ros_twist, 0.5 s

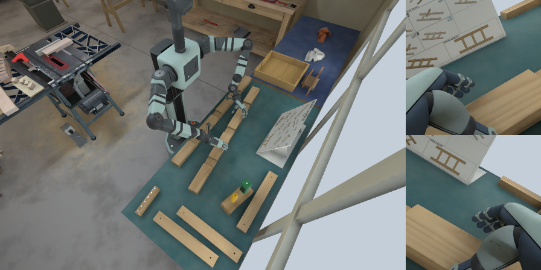R 506 -197 61, -1 45 -89, 100 8 3, 80, tips 13 -7 104, 18 86 105, 3 86 105, -10 87 102. L 479 76 63, 8 -45 -89, -99 -11 -3, 80, tips 13 7 104, 18 -86 105, 3 -86 105, -10 -86 102. Base. Camera 818 -790 1206, -33 42 -84, 81 59 -2

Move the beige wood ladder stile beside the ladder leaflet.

right_twist: {linear: {x: -0.001, y: -0.002, z: -0.071}, angular: {x: 0.00, y: 0.00, z: 0.00}}
right_gripper: {position: 0.081}
right_thumb: {thumb_x: 0.000, thumb_y: 0.000, thumb_z: 0.000}
right_index: {index_x: 0.000, index_y: 0.000, index_z: 0.000}
right_middle: {middle_x: 0.000, middle_y: 0.000, middle_z: 0.000}
right_ring: {ring_x: 0.000, ring_y: 0.000, ring_z: 0.000}
left_twist: {linear: {x: 0.003, y: -0.001, z: -0.073}, angular: {x: 0.00, y: 0.00, z: 0.00}}
left_gripper: {position: 0.080}
left_thumb: {thumb_x: 0.000, thumb_y: 0.000, thumb_z: 0.000}
left_index: {index_x: 0.000, index_y: 0.000, index_z: 0.000}
left_middle: {middle_x: 0.000, middle_y: 0.000, middle_z: 0.000}
left_ring: {ring_x: 0.000, ring_y: 0.000, ring_z: 0.000}
cmd_vel: {linear: {x: 0.000, y: 0.000}, angular: {z: 0.000}}
